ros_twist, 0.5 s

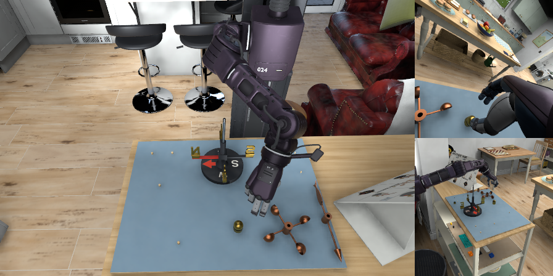R 673 -47 154, 0 0 -100, 90 -43 0, 33, tips 13 16 104, 20 62 106, 5 62 105, -8 34 55, -18 33 50. Base. Camera 981 -143 721, -66 -8 -74, -10 99 -1

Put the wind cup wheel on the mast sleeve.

twist: {linear: {x: 0.001, y: 0.001, z: 0.000}, angular: {x: 0.00, y: 0.00, z: 0.00}}
gripper: {position: 0.034}
thumb: {thumb_x: 0.000, thumb_y: 0.000, thumb_z: 0.000}
index: {index_x: 0.000, index_y: 0.000, index_z: 0.000}
middle: {middle_x: 0.000, middle_y: 0.000, middle_z: 0.000}
ring: {ring_x: 0.000, ring_y: 0.000, ring_z: 0.000}
little: {little_x: 0.000, little_y: 0.000, little_z: 0.000}
cmd_vel: {linear: {x: -0.002, y: 0.000}, angular: {z: 0.251}}
